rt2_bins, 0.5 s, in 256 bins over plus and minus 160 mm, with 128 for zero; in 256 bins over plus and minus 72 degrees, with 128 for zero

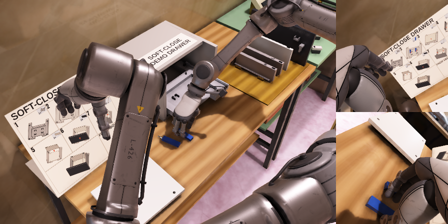R 581 3 32, 5 0 -100, -3 100 0, 30, tips 15 28 134, 25 74 135, 7 74 136, -10 43 72. L 544 398 427, 0 0 -100, -100 0 0, 104, tips 9 10 133, 25 -112 135, 7 -113 135, -11 -113 131. Base. Camera 66 668 976, 47 -52 -71, -74 -67 0

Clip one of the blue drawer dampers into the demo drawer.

0 130 129 112 128 128 128 212 128 132 128 128 122 128 129 121 128 128 128 128 128 128 128 128 128 128 0 128 128 128 128 128 128 128 128 128 128 128 128 128 128 128
